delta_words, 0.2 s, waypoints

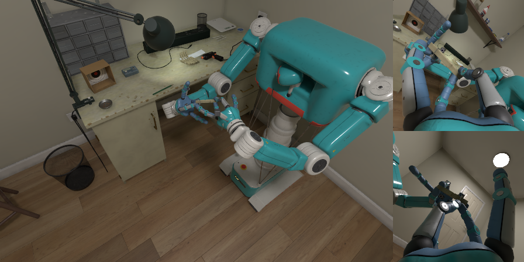R 5 536 583, 56 -66 -51, -71 -6 -70, 0, tips 0 -3 123, 80 0 120, 0 6 123, -82 0 119. L 75 520 574, -42 -1 91, 5 -100 2, 4, tips 0 8 123, 75 0 122, 0 -10 122, -76 0 122. Camera 1540, 0 77 64, 100 -1 0

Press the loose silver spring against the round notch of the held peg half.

R left 1 down 3 away 4t500502498i501500499m500496497r499500499 L right 0 close 4t500482488i500500500m500523484r500500500
